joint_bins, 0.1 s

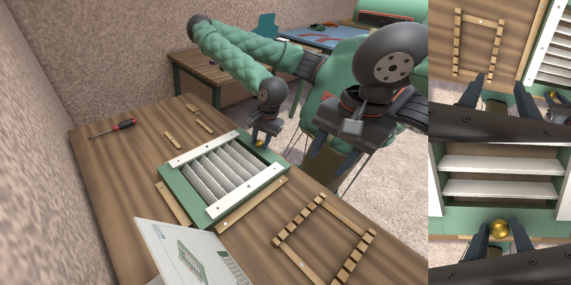R joints 109 36 -100 128 -78 81 -109, 550 -32 56, 0 0 -100, 34 -94 0, 36. L joints 126 52 -103 117 116 -94 69, 630 217 238, 0 0 -100, 9 -100 0, 51. Torso joints 465. Camera 990 320 532, -42 -62 -67, -84 54 3

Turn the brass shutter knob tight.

126 128 130 128 127 129 86 84 128 128 128 128 128 128 128 117 128
